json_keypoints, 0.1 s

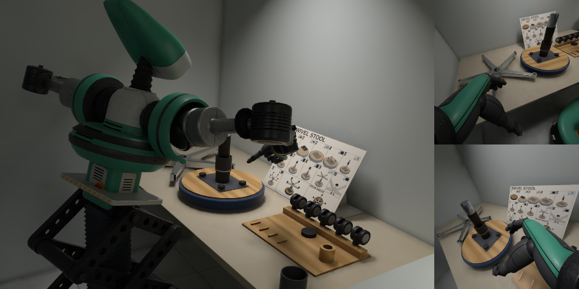R 448 -208 267, -7 77 -64, 99 11 2, 89, tips 15 -5 124, 24 98 125, 6 99 126, -10 40 66, -21 39 59. L 371 524 229, -15 -46 -88, -96 29 0, 96, tips 15 12 123, 21 -106 124, 4 -106 125, -12 -107 122, -28 -104 102. Base. Camera -778 -1106 761, 71 64 -29, 68 -73 5
{"right": {"points": [456.0, -300.4, 343.8, 394.0, -214.2, 266.0, 501.9, -202.6, 268.5], "thumb": [14.7, -5.1, 124.4], "index": [23.6, 98.3, 125.2], "middle": [6.4, 98.6, 125.6], "ring": [-10.2, 39.9, 66.2], "little": [-21.2, 39.3, 59.2]}, "left": {"points": [388.1, 579.0, 334.0, 315.1, 540.7, 229.2, 426.0, 506.5, 228.7], "thumb": [15.1, 12.0, 123.1], "index": [21.1, -105.7, 124.2], "middle": [4.0, -106.2, 125.3], "ring": [-12.5, -106.9, 121.6], "little": [-28.1, -104.4, 102.2]}, "base": [0.0, 0.0, 0.000]}

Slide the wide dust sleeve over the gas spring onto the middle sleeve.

{"right": {"points": [435.5, -322.9, 346.9, 376.1, -234.0, 270.0, 484.4, -226.2, 272.0], "thumb": [15.0, -5.6, 124.3], "middle": [6.4, 98.8, 125.6], "ring": [-10.3, 39.9, 66.2], "little": [-21.6, 39.3, 58.5]}, "left": {"points": [388.5, 579.2, 334.1, 315.6, 540.9, 229.3, 426.4, 506.8, 228.8]}}
